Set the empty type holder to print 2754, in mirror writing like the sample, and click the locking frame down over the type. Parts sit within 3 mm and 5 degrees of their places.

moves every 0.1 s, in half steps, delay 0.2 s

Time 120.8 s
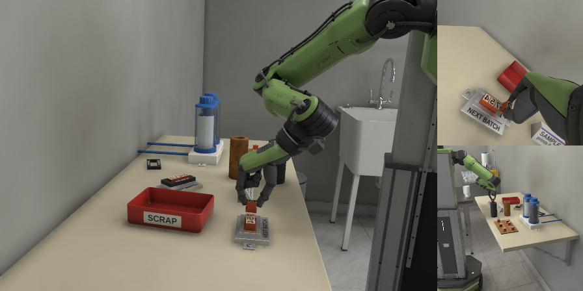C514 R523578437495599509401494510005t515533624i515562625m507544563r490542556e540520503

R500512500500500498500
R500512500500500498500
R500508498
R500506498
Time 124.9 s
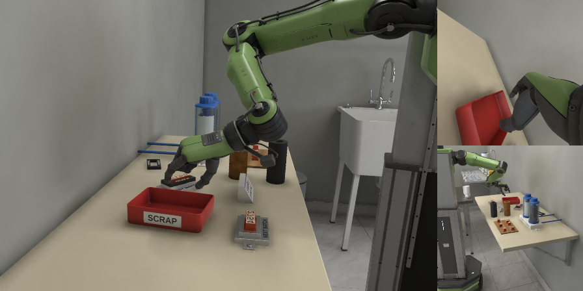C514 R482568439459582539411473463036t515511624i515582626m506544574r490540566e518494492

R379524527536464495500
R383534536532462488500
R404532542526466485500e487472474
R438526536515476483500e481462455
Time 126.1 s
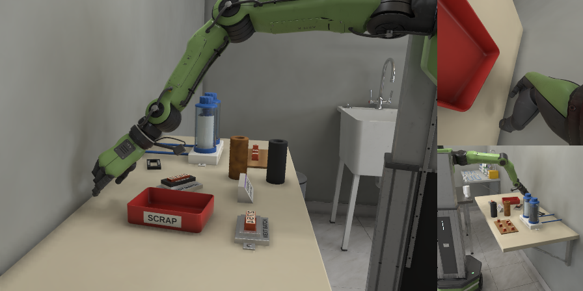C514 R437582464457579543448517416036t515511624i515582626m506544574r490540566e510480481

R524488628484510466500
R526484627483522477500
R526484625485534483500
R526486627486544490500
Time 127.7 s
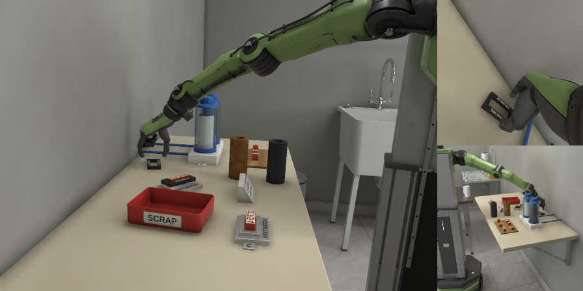C514 R451583544496597523402501480036t515511624i515582626m506544574r490540566e530501506

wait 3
R500498498
hold
hold
R500510498504500501500
R501520496509500502500
R501526496511500504500
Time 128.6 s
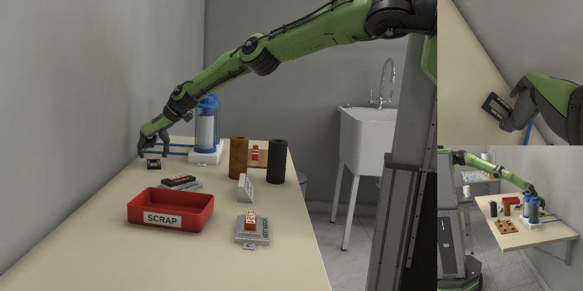C514 R451583543496597523402501480036t515511624i515582626m506544574r490540566e530501506

R502524498513500506500
R502520498511500504500
R502514498509498502500
R502508500
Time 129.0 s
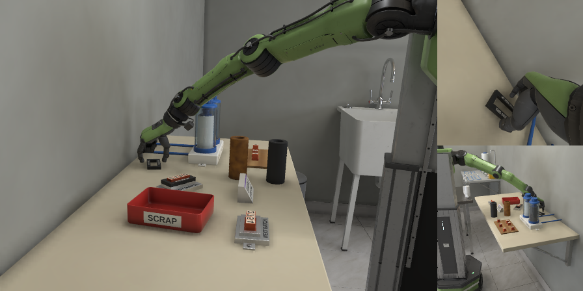C514 R451588543493595530402499480036t515511624i515582626m506544574r490540566e530502506

hold
hold
hold
Rt500505500i500496500
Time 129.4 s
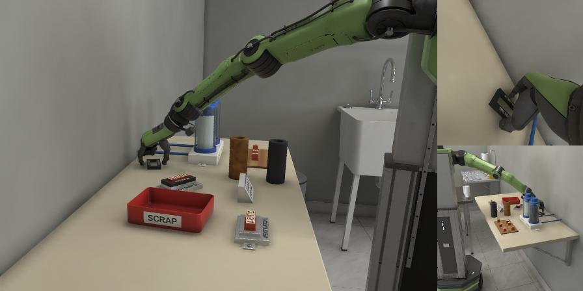C514 R451589543492594534402499479036t515512624i515582626m506544574r490540566e531502506

hold
Ri500496500
Rt501504500i500495500
Rt501504500i500495500
Rt501504500i500494500
Rt501504500i500493500
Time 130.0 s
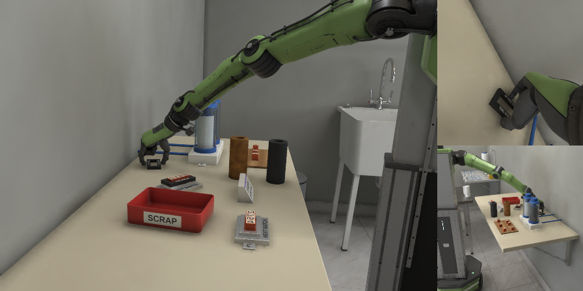C514 R451589543492594534402499479029t514516624i515577626m506544574r490540566e531502506

Rt501504500i500493500
Ri501494499
Rt502515497i502485496m500500498r500500498
Rt502524494i503477493m500500497r500500497
Rt503528493i503476493m500500497
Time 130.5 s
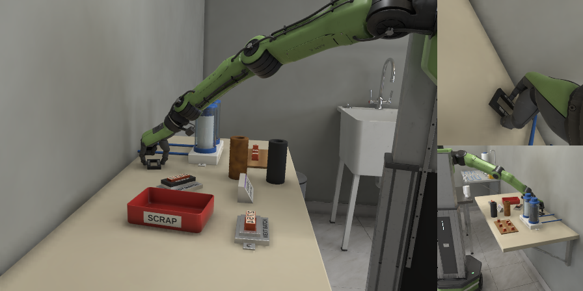C514 R451589543492594534402499479026t514517625i515573626m506544574r490540566e531502506

Rt503529493i503475493m500500497r500500497
Rt503528493m500500497r500500497
Rt503527493m500500497
Ri504475492m500500497r500501497
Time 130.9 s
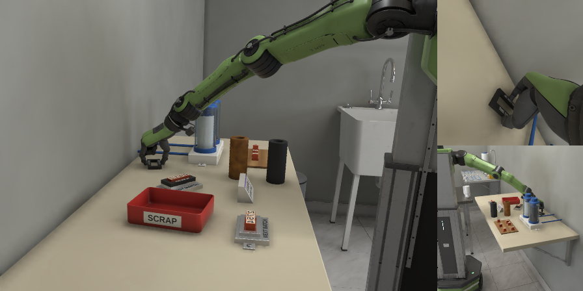C514 R451589543492594534402499479024t514518624i515571625m506544570r490540563e531502507

hold
R498496500m500500497r500501497
R498484500e500486500
R500466500t503524494i504478494m500500497r500501498e500468500
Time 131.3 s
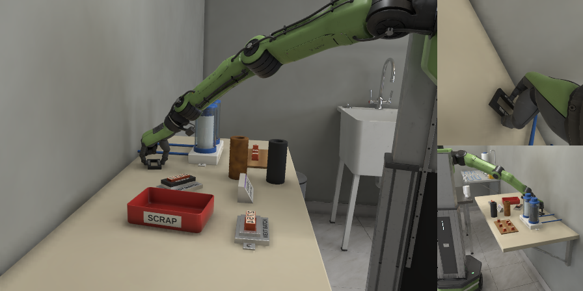C514 R451589543492594534402499479024t514519624i514571625m506544566r490541559e531502507

R502450500t502516497i503485497m500501498r500501498e500452500
R504442497t501513498i502488498e496444501
R502444498500500502500m500501499r500501499e496444501
R500448500e498448500
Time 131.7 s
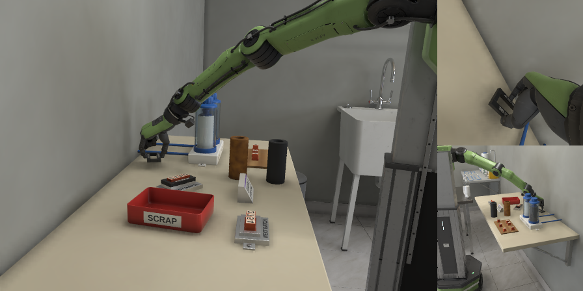C514 R451582543492594534402499479024t515519624i515572626m506544563r490542556e531496507

R502456500e502456500
R504468499e504468499
R504484499
R502496500
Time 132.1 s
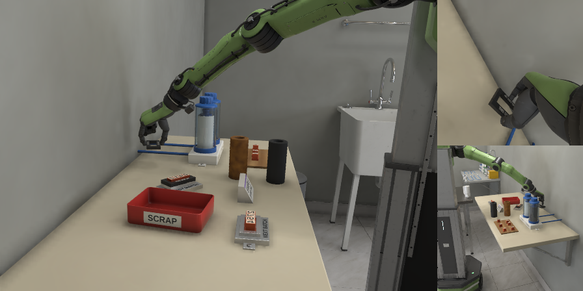C514 R450572543492594534402499479025t515518624i515572626m506545562r490543555e530486507

hold
hold
hold
R491504471506498501500
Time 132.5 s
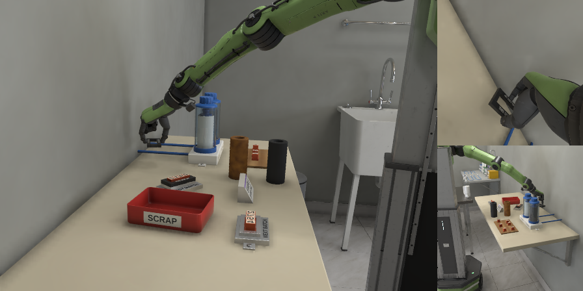C514 R451571543491594534402499479025t515518624i515572626m506545562r490543555e531484506

R483510440515494503500
R476512407522494508500t501515497i502486497
R479510390525498516500t501513498i502488498
R485502379521504525500t501515497i502486497
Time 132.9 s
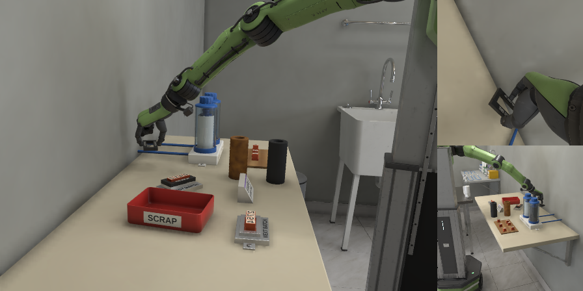C514 R448572536489591540403499476025t515518624i515572626m506545562r490543555e529481506

R493494379516510530500t501517497i502484496
R500486380506518533500t501520496i502481495
R504480381500524533500t501522495i502479494
R508474391494528532500t502525494i503476493
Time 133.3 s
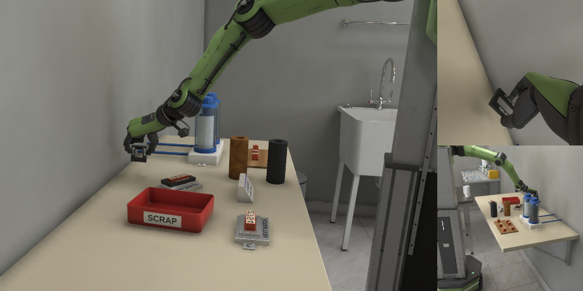C514 R445572511476582552403485479025t515519624i516572626m506545562r490543555e524477502

R510472402489528527500t502527493i503474492
R510474425490524520500
R508480448492518514500
R505488475495510507500t502525494i504477493
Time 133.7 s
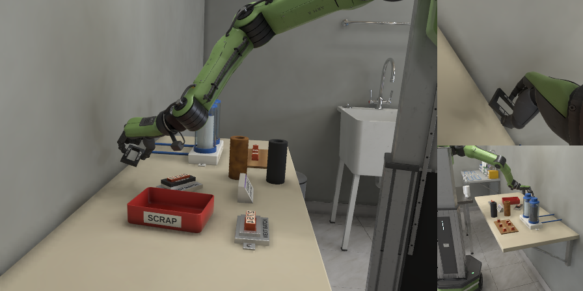C514 R446567489469579553407464499024t514519624i515572625m506545562r490543555e524483498

Rt501517496i503484496
Rt501513498i502488498
hold
hold
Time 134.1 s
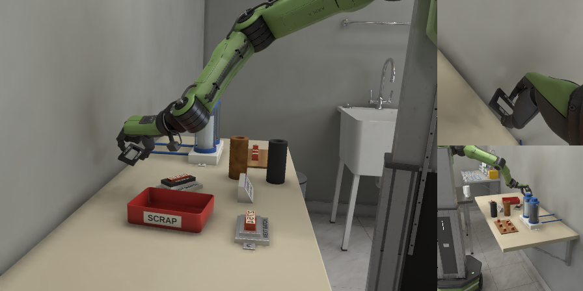C514 R447565484469579553409460506025t514519624i515572625m506545562r490543555e524486496

hold
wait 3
R500500500 B500500505
B500500519
R502500498 B500500539
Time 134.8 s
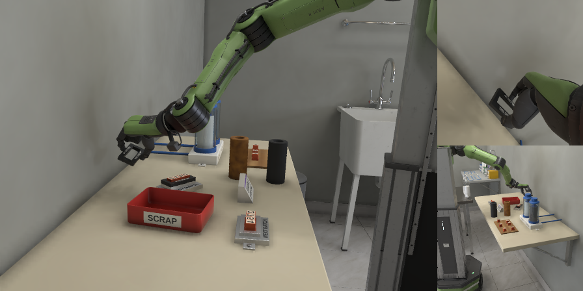C514 R447565485469579553408460506025t514519624i515572626m506545562r490543555e524486496

B500500554
R501498494 B501500559
B501500554
B500500541
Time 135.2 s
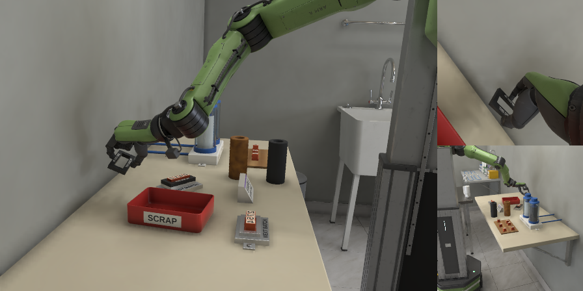C514 R445565463463579549408460496025t514519624i515572626m506545562r490543555e520486486

B500500521
R501500506
R499502506
hold
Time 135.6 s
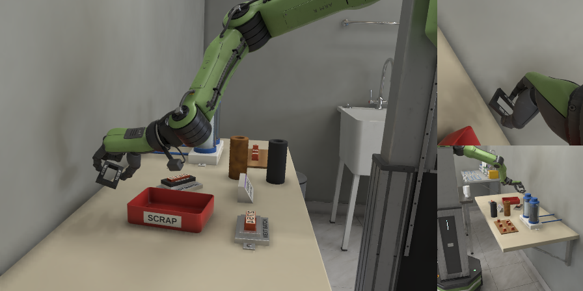C514 R445565443459579545409460486025t514519624i515572626m506545562r490543555e517486471

R500500500
hold
hold
R531502492504500499500
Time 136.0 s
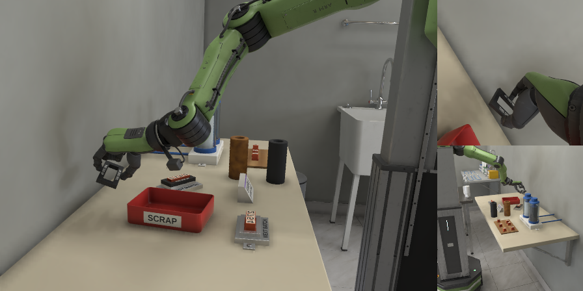C514 R445565444459579545409460487025t514519624i515572626m506545562r490543555e517486471

R566504483507502497500
R603504476509502494500
R621502475507502493500t502516497i502485496
R631502473504502489500t502518496i503482495
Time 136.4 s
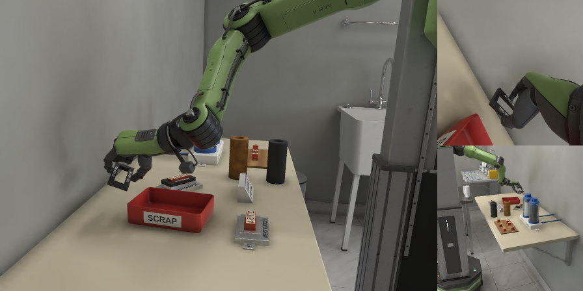C514 R453566442460578548408462486025t514519624i515572626m506545562r490543555e518486472

R632500475501502486500t502521496i503480495
R634500475499504484500t502524494i503478494
R634498475494504481500t502526493i502476493
R634502475488506480500t502527493i502474492
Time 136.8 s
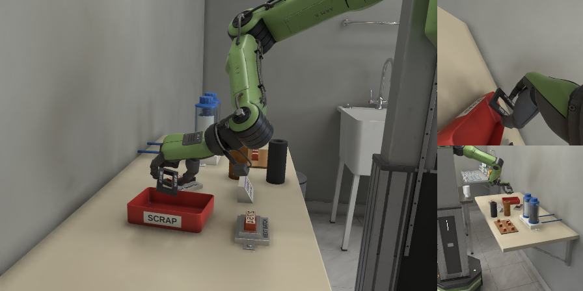C514 R480566437467580550406470486025t515519624i516572625m506545562r490543555e521489476

R630506479485508476500i503474492
R619522482481514477500
R603536485479520477500
R573544490482522481500t502524494i503478494
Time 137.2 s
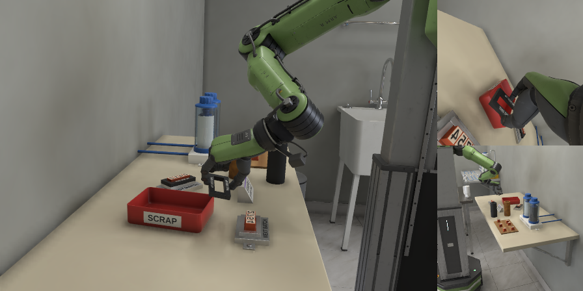C514 R507566432481588544402483493024t515519624i514572625m506545562r490543555e528497480

R544544494488520488500t502516497i502485497
R520536496493512493500t501513498i501488498
R506526499497506494500
R502516500
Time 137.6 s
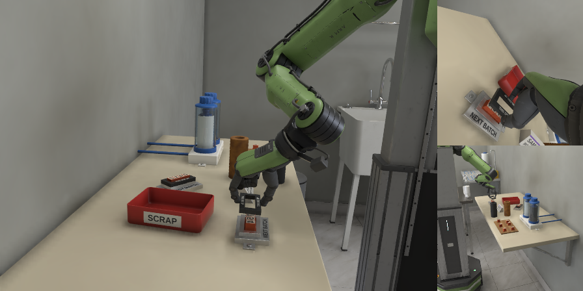C514 R521575430497594535401494508025t515519624i515572626m506545562r490543555e539509482

R500510500500500498500t501513498
hold
R500502500
hold
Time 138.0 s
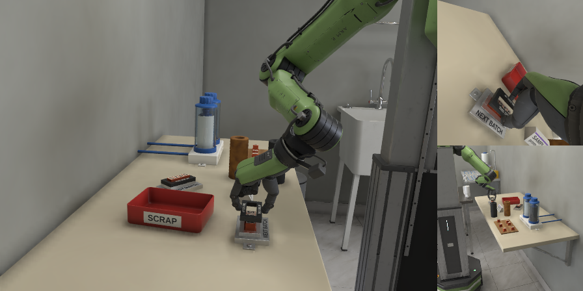C514 R521578430500594534401496509025t515519624i515573626m506545562r490543555e541511482

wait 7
R500502500
R500504498498498498500
R500506498
R500506500
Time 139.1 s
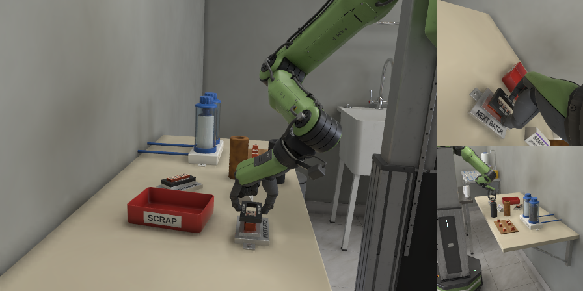C514 R521579430500594534400496509025t515519624i515573626m506545562r490543555e541511482

R500506502
R500506500
R500506500500500498500
R502506500t500513498
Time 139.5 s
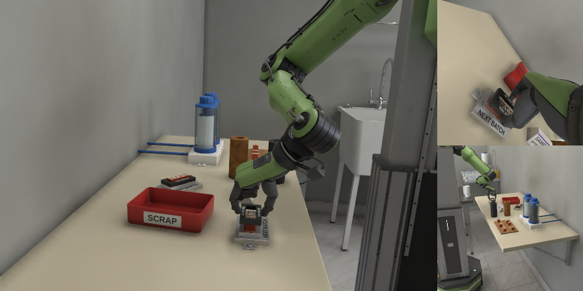C514 R521580430500594533400497508025t515519624i515573626m506545562r490543555e541511483

R502508500
R500510500500500498500
R500510500
R500510500500500498500
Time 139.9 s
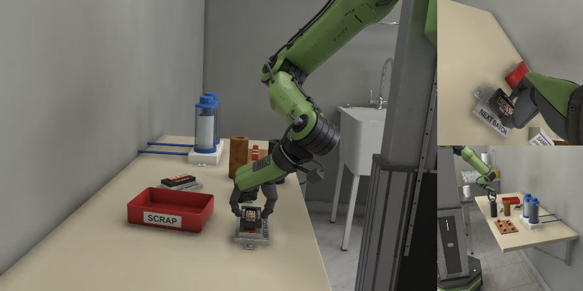C514 R521582430501594533400498508025t514519624i515573626m506545562r490543555e542512483

R500508498
R500506498
hold
hold
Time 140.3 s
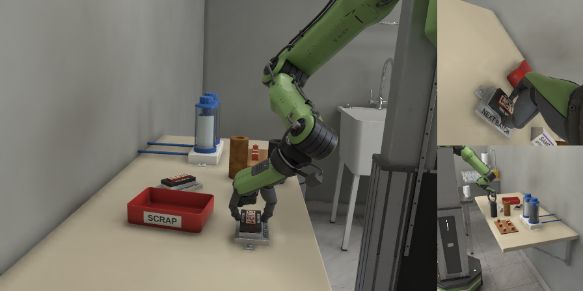C514 R521584430502594533400500508025t513519624i514573626m506545562r490543555e543513482

R500500500
hold
hold
hold
Rt501507499i501493499
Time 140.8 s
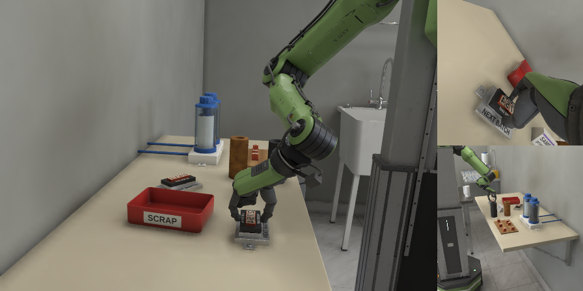C514 R521584430503594533400500508025t513519624i514573626m506545562r490543555e543513482

Rt500501500i500499500
Rt500499500i500501500
Rt500497500i500503500
Rt500496500i500504500
Rt500495500i500506500m500499502r500499502
Rt501498500i500504500m500499507r500498506
Rt502500500i501501500m500499508r500497507
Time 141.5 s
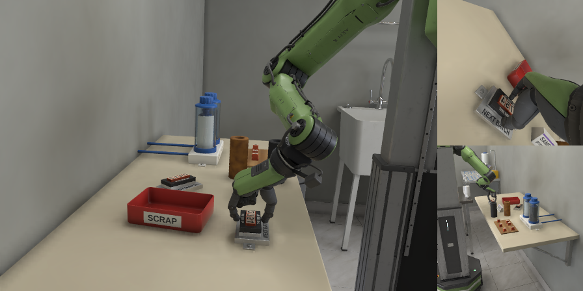C514 R521584430502594533400500508030t513516624i514576626m506545562r490543555e543513482

Rt502502500m500499507r500498506
R502498500m500500505r500499505
R500494500498498500500
R500490502494496503500m500500502
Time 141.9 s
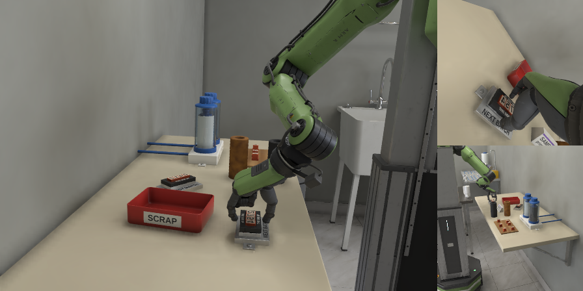C514 R521584430502594533400500508032t515514625i515579626m506544570r490540562e543513482

R500486502494496503500
R502482502498494502500m500500501
R502482500502496502500
hold
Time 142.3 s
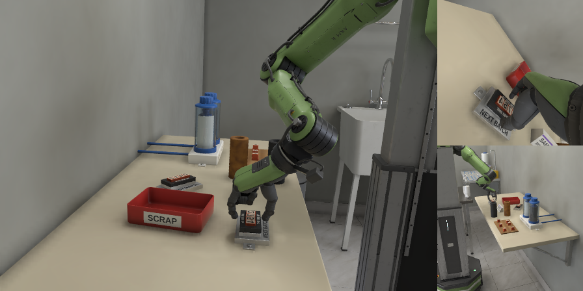C514 R521582430501595531400499506031t515515624i515579626m506543574r490540565e541510484

R502498500502500500500
hold
R500500500
Rt500505500i500495500
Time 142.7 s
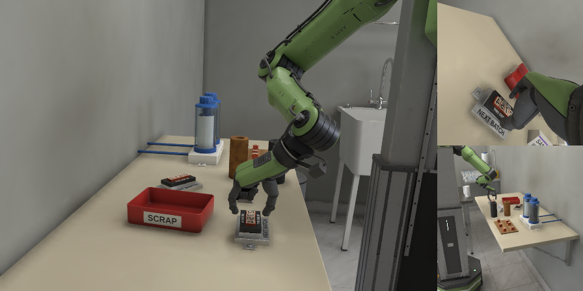C514 R521580430499595532400498505031t515515624i515579626m506544574r490540566e540509484

hold
Rt500505500i500494500
Rt500504500i500494500
Rt500504500
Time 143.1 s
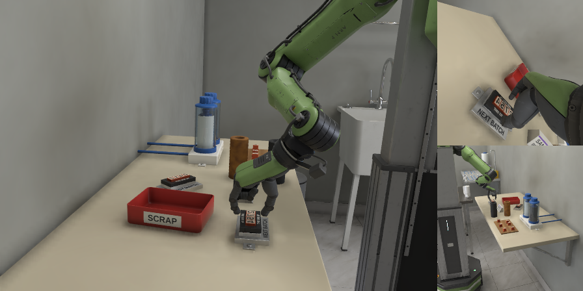C514 R521580430499595532400498505025t515519625i515575626m506544574r490540566e540510484

Rt500504500
Rt501508499i501490498m500500499
Rt500502500i500499500m500500501
R500502500i499501500m500500501
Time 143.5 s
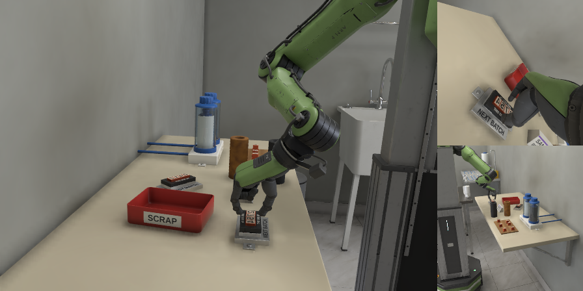C514 R521580430499595532400498504018t515523625i515570626m506544574r490540566e540510484

R500508500498502498500m500500501
R500512500496502499500
R500514502496504499500
R500514502
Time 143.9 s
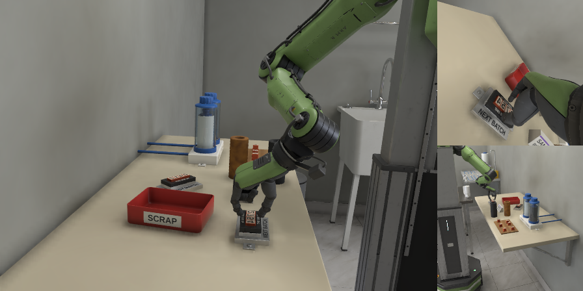C514 R521581430500595531400498505016t515525625i515569626m506544575r490540566e541510484

R500514500498504498500
R498516502498504498500
R496520503498504498500t502498501
R496524503498504498500t502496501i501499500
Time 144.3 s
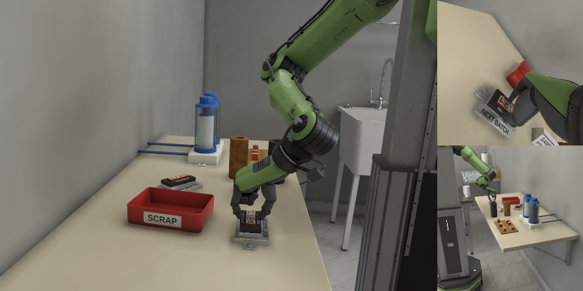C514 R522582430501596529400499508015t513527624i514570625m506544575r490540566e542511484

R496524503t503496501i501499500
R494526503i501498500
R494526503499500496500t505495501
Rt504497501i501499500
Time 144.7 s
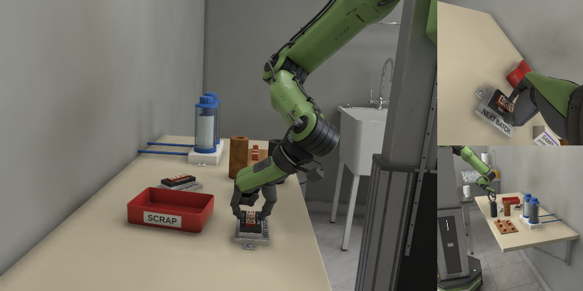C514 R522583430501596528400498510015t512527624i514571625m506544575r490540566e542511484

Rt504507499i502491499m500500498r500500499
Rt504517496i503481496m500500497r500500497
R494518503t504515496i503482496
R494508503500500498500t504501500i502495500m500500499r500500499
R494494503500498500500t503483501i501512501m500500502r500500502
R496480503501498504500t503477501i501519501r500500503
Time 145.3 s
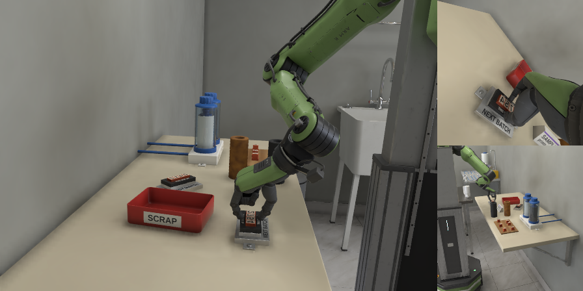C514 R522583430501596528401498510013t512528623i514571625m507544572r490540563e542511484

R501450496501490506500t502475500i500522500
R508406486506472509500t500487500i500510500
R510374480512454512500t500496500
R510366478517446513500
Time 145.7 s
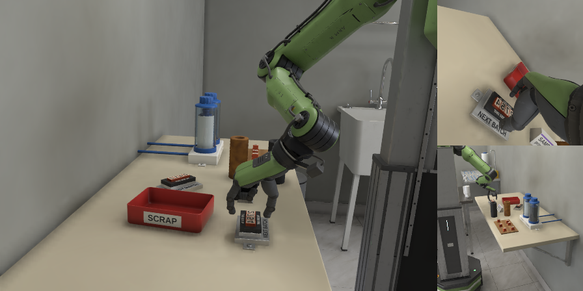C514 R521578430498596528400496507042t515508624i515587626m507544574r490540566e539508485

R509392482515454514500t500501500
R506442491509474506500t500501500
R504482497
hold
